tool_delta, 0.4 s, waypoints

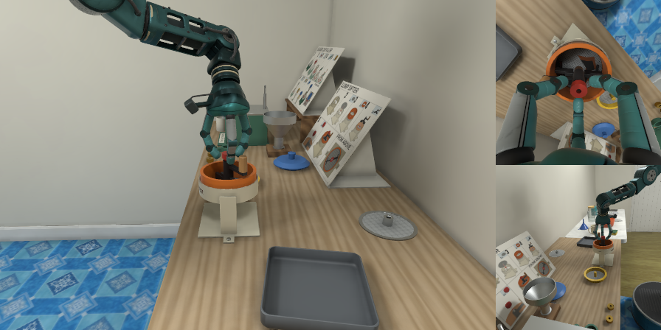R -45 239 688, 0 100 0, -20 0 98, 40, tips 0 -28 152, 25 14 153, -25 14 153. Base. Camera 412, 0 36 93, 100 0 0

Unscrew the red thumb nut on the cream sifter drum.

R501500500500500500487t500505500i493496500m507496500
